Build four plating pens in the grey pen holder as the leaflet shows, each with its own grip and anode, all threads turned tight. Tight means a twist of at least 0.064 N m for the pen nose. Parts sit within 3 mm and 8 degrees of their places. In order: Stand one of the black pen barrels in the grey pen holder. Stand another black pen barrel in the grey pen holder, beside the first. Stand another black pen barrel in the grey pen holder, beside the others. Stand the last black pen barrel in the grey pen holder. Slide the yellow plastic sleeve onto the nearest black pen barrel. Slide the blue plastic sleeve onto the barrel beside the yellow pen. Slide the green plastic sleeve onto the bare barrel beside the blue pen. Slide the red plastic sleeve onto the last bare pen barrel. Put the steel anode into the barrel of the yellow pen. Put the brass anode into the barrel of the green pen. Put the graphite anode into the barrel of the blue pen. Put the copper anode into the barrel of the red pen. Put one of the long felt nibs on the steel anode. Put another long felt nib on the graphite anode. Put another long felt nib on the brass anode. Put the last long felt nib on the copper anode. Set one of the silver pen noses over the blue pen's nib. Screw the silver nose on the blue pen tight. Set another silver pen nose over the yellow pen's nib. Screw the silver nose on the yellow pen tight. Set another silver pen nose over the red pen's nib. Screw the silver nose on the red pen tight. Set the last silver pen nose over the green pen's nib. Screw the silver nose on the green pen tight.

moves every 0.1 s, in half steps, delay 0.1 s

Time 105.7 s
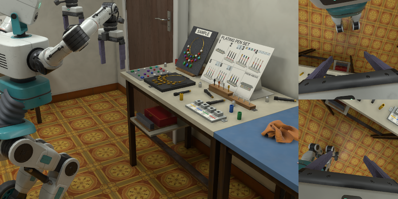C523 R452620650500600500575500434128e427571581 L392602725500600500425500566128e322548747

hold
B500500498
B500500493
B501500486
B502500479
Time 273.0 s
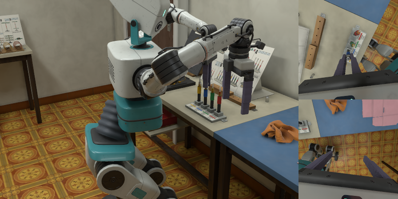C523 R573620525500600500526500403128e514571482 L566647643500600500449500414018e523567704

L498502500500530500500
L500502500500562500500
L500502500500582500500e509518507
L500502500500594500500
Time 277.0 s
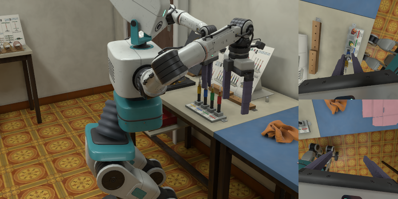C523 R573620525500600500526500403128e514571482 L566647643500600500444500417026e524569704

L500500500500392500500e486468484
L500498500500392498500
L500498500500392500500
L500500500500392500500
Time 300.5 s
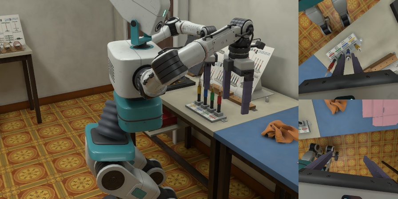C523 R573620525500600500526500403128e514571482 L566648643500600500496500600026e529585709

L500500500500500500474
hold
hold
hold
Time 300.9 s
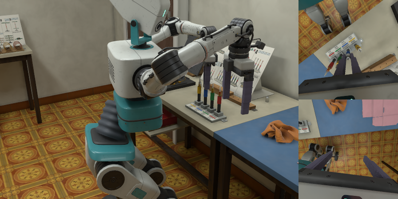C523 R573620525500600500526500403128e514571482 L566648643500600500495500600018e529585709

L500500500500506500500
L500500500500526500500
L500500500500550500500
L500500500500570500500
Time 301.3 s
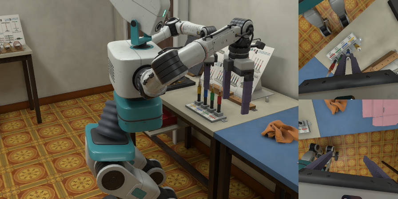C523 R573620525500600500526500403128e514571482 L566648643500600500515500599018e530587709

L500500500500578500500e504510499
L500500500500574500500
L500500500500562500500
L500500500502536500500
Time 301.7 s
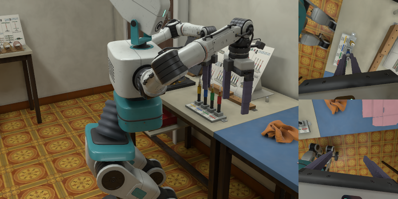C523 R573620525500600500526500403128e514571482 L566648643500600499560501580018e530588709

hold
hold
hold
L500500502500500500513
hold
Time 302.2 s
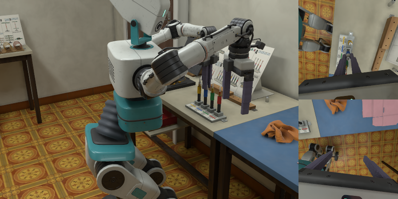C523 R573620525500600500526500403128e514571482 L566648643500600500568500574018e531589709

hold
hold
hold
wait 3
L500500500500474500495
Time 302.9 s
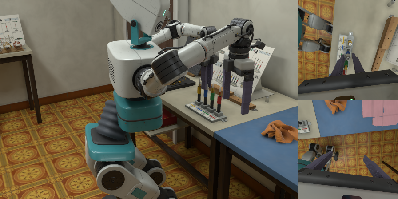C523 R573620525500600500526500403128e514571482 L566648643500600500568500574031e531589709

L500500500500448500500
L500500500500430500500e496484499
L500500500500420500500
L500498498500426500500
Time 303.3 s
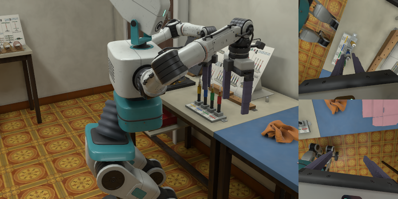C523 R573620525500600500526500403128e514571482 L566648644500600500540500592028e530588709

L500500500500440500500
L500500500500464500500
hold
hold
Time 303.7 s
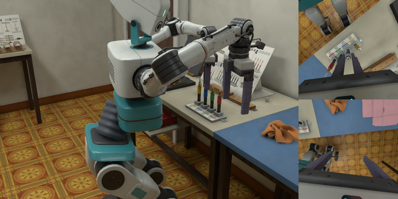C523 R573620525500600500526500403128e514571482 L566648643500600500496500600026e530586709

L500500500500500500474
hold
hold
hold
hold
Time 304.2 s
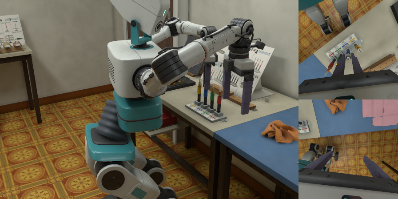C523 R573620525500600500526500403128e514571482 L566648643500600500495500600018e530586709

hold
L500500500500504500500
L500500500500526500500
L500500500500550500500e500504502
L500500500500570500500
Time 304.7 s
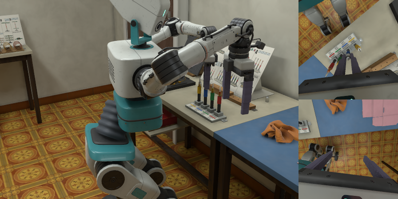C523 R573620525500600500526500403128e514571482 L566648643500600500509500600018e530586709

L500500500500580500500
L500500500500574500500
L500500500500560500500
L500500500500536500500
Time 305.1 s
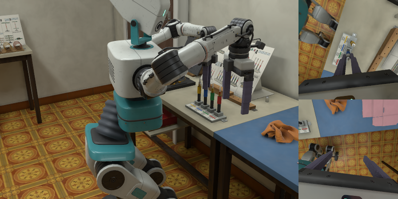C523 R573620525500600500526500403128e514571482 L566648643500600500555500583018e530589709

hold
hold
L500500500500500500512
hold
hold
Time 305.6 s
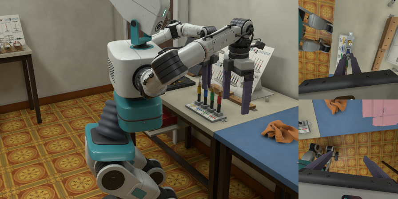C523 R573620525500600500526500403128e514571482 L566648643500600500568500573018e531590709

hold
hold
hold
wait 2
L500500500500468500496e496488501
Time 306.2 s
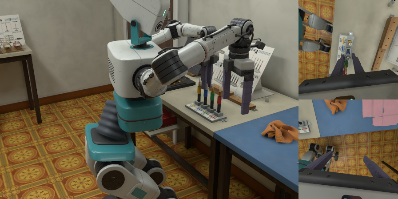C523 R573620525500600500526500403128e514571482 L566648643500600500568500573030e531590709

L500500500500434500500
L500500500500412500500
L500500500500398500500
L500500500500392500500e494478497
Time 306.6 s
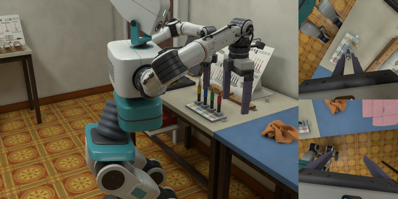C523 R573620525500600500526500403128e514570482 L566648643500600500512500599026e530586709

L500500500500392500500
L500500500500392500500
L500500500500392500500
L500500500500392500500e492476497
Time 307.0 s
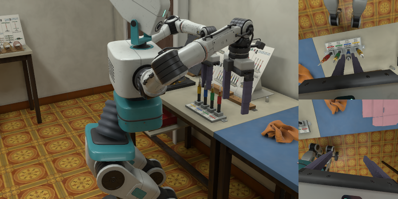C523 R573620525500600500526500403128e514571482 L566648643500600500444500583026e529583709

L500498500500392500500
L500500500500392500500
L500500500500396500500
L500500500500406498500e491478495
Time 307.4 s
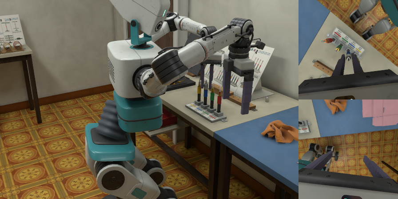C523 R573620525500600500526500403128e514571482 L566649643499600500401499516026e527578708

L500500500500424498500
L500500498500456500500
L500500500
L500500500500498500500
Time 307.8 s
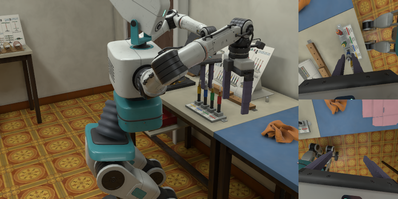C523 R573620525500600500526500403128e514571482 L566648643500600500405500470026e526575706

L500500500498500500474
hold
hold
hold
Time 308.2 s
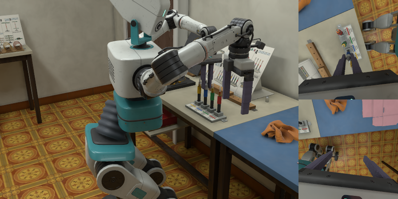C523 R573620525500600500526500403128e514571482 L566648643500600500405499470018e526575707

L500500500502506500500
L500500500500532498500
L500500500500562498500
L500500502500586500500e505514503
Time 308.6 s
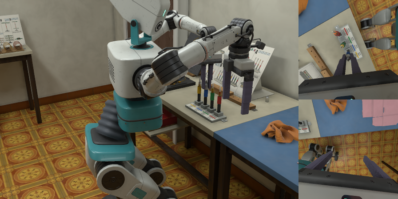C523 R573620525500600500526500403128e514571482 L566648643500600500401500486018e526576707

L502500502502600500500
L502500500502606500500
L502500500500608500500
L502500500500610500500e505518505
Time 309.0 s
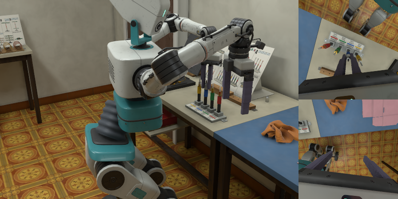C523 R573620525500600500526500403128e514571482 L566648643499600500425499566018e528582708

L500500500500610498500
L500500498500610498500
L500500500500608500500
L500500500500608500500e506518501
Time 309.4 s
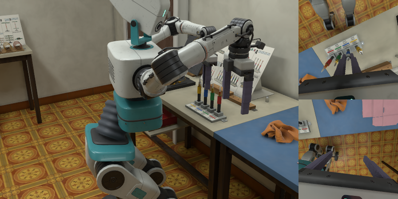C523 R573620525500600500526500403128e514571482 L566648643500600500487500599019e529585709

L500500500500606500500
L500502500500596500500
L500502500500578500500e502506500
L500500500500546500500
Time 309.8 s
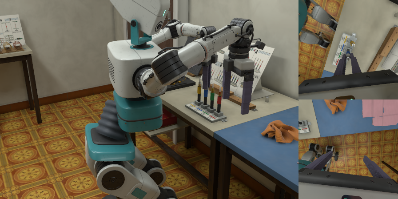C523 R573620525500600500526500403128e514571482 L566648643500600500557500582019e530589709

hold
hold
hold
L500500500502502500512
hold
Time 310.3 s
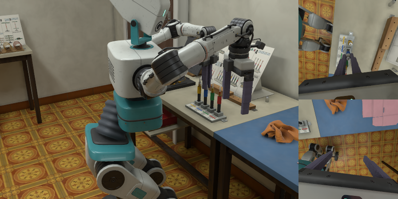C523 R573620525500600500526500403128e514571482 L566648643500600500567500574018e530589709

hold
L500500502500500500500
hold
hold
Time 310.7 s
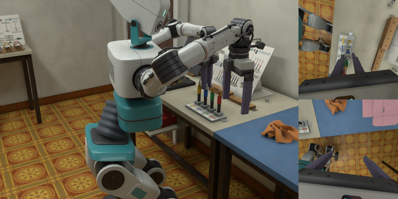C523 R573620525500600500526500403128e514571482 L566648644500600500567500574030e530589709

hold
hold
L500478500
L500454502
L500438512500494500500
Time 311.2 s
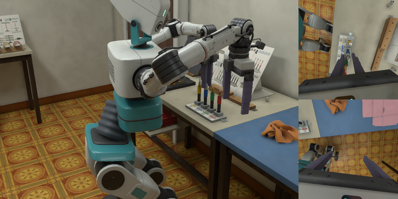C523 R573620525500600500526500403128e514571482 L566645644500600500568500574030e530588709

L502434530500484502503
L503448552500476500500
L504468572500468500504
L503484582500466500500
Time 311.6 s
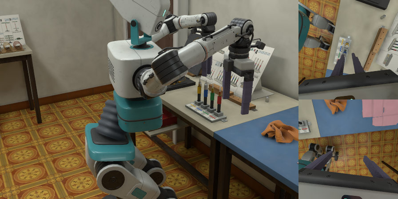C523 R573620525500600500526500403128e514571482 L566633652500600500557500582031e526583712

L503492582500466500500
L503498582500464500500e459500538
L506502584502464502503
L506506584502466502500
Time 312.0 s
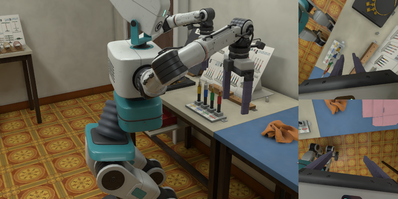C523 R573620525500600500526500403128e514571482 L567631670500600499533500595037e517584721

L503512582500466500500
L503518580500464500500
L503522580502464500500
L505526580502466500500
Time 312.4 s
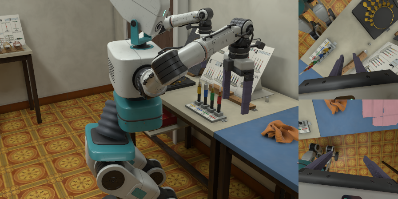C523 R573620525500600500526500403128e514571482 L568635688500600499506501600037e509587728

L505530578500466500500
L504536574500464500500e472512518
L504542570502464500500e474512516
L503546566502466500500
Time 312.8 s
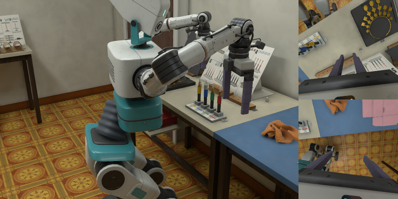C523 R573620525500600500526500403128e514571482 L569642705500600499479500598037e502591733

L503554562500466500500
L504560558500466500500
L503564550502466498500
L503564538502468498500
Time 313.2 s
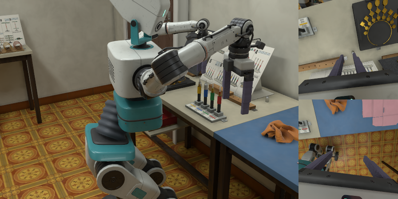C523 R573620525500600500526500403128e514571482 L569654718499600499455500589037e498596736

L502560528500472500500
L501548518500478500500
L500534512502484500500
L501518506
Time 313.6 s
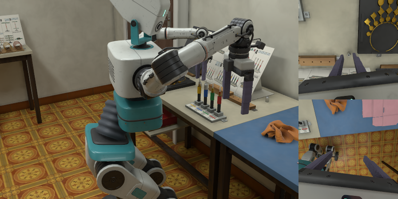C523 R573620525500600500526500403128e514571482 L570666724500600500438500579037e496601738

L500506502500498500500
L500500500
hold
hold
L500518500500500500492
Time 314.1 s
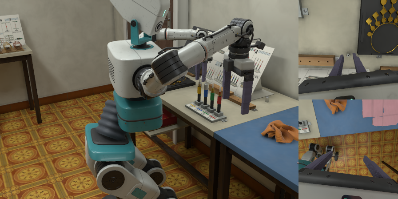C523 R573620525500600500526500403128e514571482 L570667724500600500436500577037e496602738

L500536500
L500542500
L500534500
L500520500
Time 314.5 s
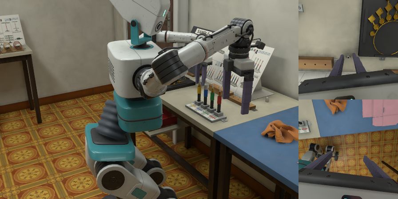C523 R573620525500600500526500403128e514571482 L570674724499600500436500577029e496604738

hold
hold
L500498500500500498471
hold
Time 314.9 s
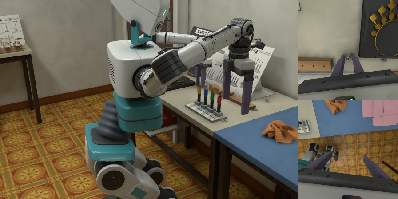C523 R573620525500600500526500403128e514571482 L570676725500600500436500577018e496605738

hold
hold
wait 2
L499482496500494500500
L499462490500486500500
